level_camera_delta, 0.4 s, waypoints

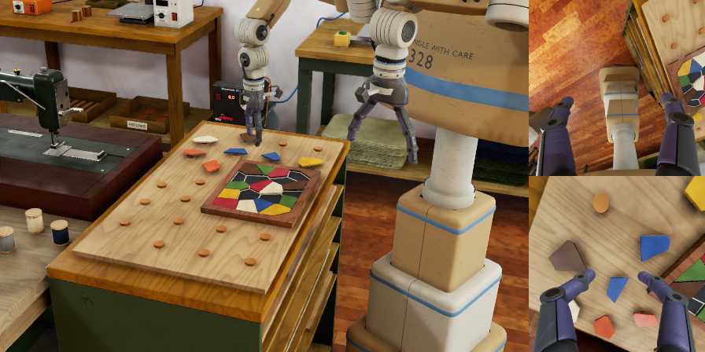R -20 786 1803, 0 100 -1, 28 -1 -96, 63, tips 0 -40 146, 0 39 147. L 240 548 1220, 0 100 0, -71 0 71, 126, tips 0 75 146, 0 -74 147. Base. Camera 853, 1 45 89, 100 -1 0

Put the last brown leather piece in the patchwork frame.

R476513587501465501501t500500500i500500500 L500500500 B500500500
